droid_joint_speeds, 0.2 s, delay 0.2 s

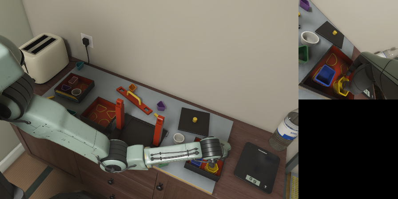R joints 65 36 72 24 -79 -58, 454 -596 864, -5 -21 -98, 99 -16 -2, 9, tips 19 36 149, 21 76 150, 8 53 88, -13 48 79. Torso joints 611. Base. Camera -177 -501 1798, 64 25 -72, 42 -90 7

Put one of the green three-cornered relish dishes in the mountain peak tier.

[0.09, -0.33, 0.62, 0.47, -0.42, 0.09, 0.92, 0.000, 0.000, 0.000, 0.000, 0.000, 0.000, 0.000, -0.001, 0.005, 0.000, 0.000, 0.000, 0.000, 0.000, 0.000, 0.00]
